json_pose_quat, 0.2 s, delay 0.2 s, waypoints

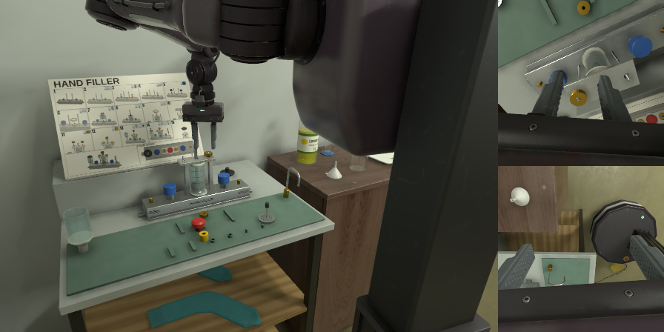R 420 -332 362, -1 0 -100, -96 -26 1, 110. L 517 220 213, 0 0 -100, 35 94 0, 40. Camera -404 382 531, 88 -28 -39, -31 -95 1
{"right": {"position": [0.420, -0.332, 0.362], "rotation": [0.000, 0.794, -0.607, -0.004], "gripper": 0.110}, "left": {"position": [0.517, 0.220, 0.213], "rotation": [0.002, 0.179, 0.984, 0.001], "gripper": 0.040}}

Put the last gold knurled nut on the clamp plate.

{"right": {"position": [0.419, -0.332, 0.362]}, "left": {"position": [0.497, 0.226, 0.183], "rotation": [0.000, -0.148, 0.989, 0.002]}}
